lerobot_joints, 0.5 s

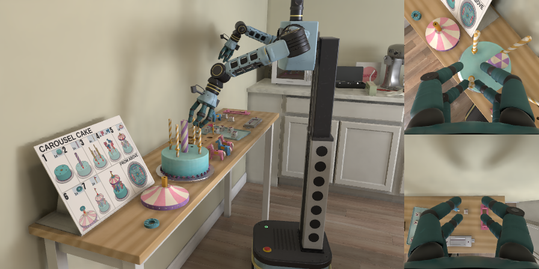R joints -21 70 37 123 -115 87 -57, 447 -452 1244, 48 -13 -86, -26 -97 0, 34, tips 19 -25 131, 19 25 131, -19 25 131, -19 -25 131. L joints 17 92 -40 102 -122 49 -27, 465 542 1087, 41 28 -87, 57 -82 0, 28, tips 19 22 131, 19 -22 131, -19 -11 130, -19 12 130. Torso joints 914. Base. Camera 235 1983 1483, 14 -95 -29, -99 -14 0
{"right_j1.pos": -21.0, "right_j2.pos": 70.3, "right_j3.pos": 37.4, "right_j4.pos": 122.6, "right_j5.pos": -115.5, "right_j6.pos": 87.3, "right_j7.pos": -57.0, "right_grip.pos": 30, "right_thumb_x.pos": 18.6, "right_thumb_y.pos": -25.1, "right_thumb_z.pos": 131.2, "right_index_x.pos": 18.6, "right_index_y.pos": 25.0, "right_index_z.pos": 131.4, "right_middle_x.pos": -18.6, "right_middle_y.pos": 25.0, "right_middle_z.pos": 131.4, "right_ring_x.pos": -18.6, "right_ring_y.pos": -25.1, "right_ring_z.pos": 131.4, "left_j1.pos": 16.7, "left_j2.pos": 91.6, "left_j3.pos": -39.8, "left_j4.pos": 102.1, "left_j5.pos": -122.1, "left_j6.pos": 49.3, "left_j7.pos": -27.4, "left_grip.pos": 25, "left_thumb_x.pos": 18.6, "left_thumb_y.pos": 22.3, "left_thumb_z.pos": 130.8, "left_index_x.pos": 18.6, "left_index_y.pos": -21.9, "left_index_z.pos": 131.1, "left_middle_x.pos": -18.6, "left_middle_y.pos": -11.0, "left_middle_z.pos": 129.6, "left_ring_x.pos": -18.6, "left_ring_y.pos": 11.6, "left_ring_z.pos": 129.6, "t1.pos": 914.1, "forward.pos": 0.0, "left.pos": 0.0, "turn_left.pos": 0.0}

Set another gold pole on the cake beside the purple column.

{"right_j1.pos": -21.0, "right_j2.pos": 70.3, "right_j3.pos": 37.3, "right_j4.pos": 122.6, "right_j5.pos": -115.4, "right_j6.pos": 87.3, "right_j7.pos": -57.0, "right_grip.pos": 31, "right_thumb_x.pos": 18.6, "right_thumb_y.pos": -25.4, "right_thumb_z.pos": 131.3, "right_index_x.pos": 18.6, "right_index_y.pos": 25.4, "right_index_z.pos": 131.4, "right_middle_x.pos": -18.6, "right_middle_y.pos": 25.4, "right_middle_z.pos": 131.4, "right_ring_x.pos": -18.6, "right_ring_y.pos": -25.4, "right_ring_z.pos": 131.4, "left_j1.pos": 16.6, "left_j2.pos": 91.3, "left_j3.pos": -39.9, "left_j4.pos": 101.9, "left_j5.pos": -122.4, "left_j6.pos": 49.2, "left_j7.pos": -27.2, "left_grip.pos": 30, "left_thumb_x.pos": 18.6, "left_thumb_y.pos": 23.6, "left_thumb_z.pos": 130.8, "left_index_x.pos": 18.6, "left_index_y.pos": -24.2, "left_index_z.pos": 131.1, "left_middle_x.pos": -18.6, "left_middle_y.pos": -15.8, "left_middle_z.pos": 129.8, "left_ring_x.pos": -18.6, "left_ring_y.pos": 16.1, "left_ring_z.pos": 129.9, "t1.pos": 914.0, "forward.pos": 0.0, "left.pos": -0.1, "turn_left.pos": 0.0}
